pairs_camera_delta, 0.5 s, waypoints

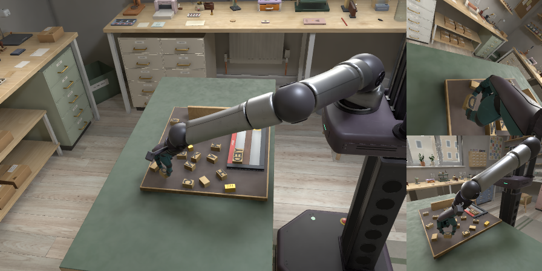R -136 121 1211, 7 79 61, -65 -43 63, 18, tips 15 24 124, 15 70 125, 7 44 67, -9 40 59, -21 39 53. Base. Camera 901, -7 -78 -62

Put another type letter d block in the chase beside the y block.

position x=+95 y=-47 z=+26 rotation rx=-2.6 ry=-9.1 rz=-10.4 grip=-15 thumb thumb_x=+1 thumb_y=+13 thumb_z=-4 index index_x=+2 index_y=-13 index_z=-4 middle middle_x=+0 middle_y=+1 middle_z=-4 ring ring_x=+0 ring_y=+0 ring_z=-1 little little_x=+0 little_y=+1 little_z=-1 | base forward=+0 left=-1 turn_left=+0.0
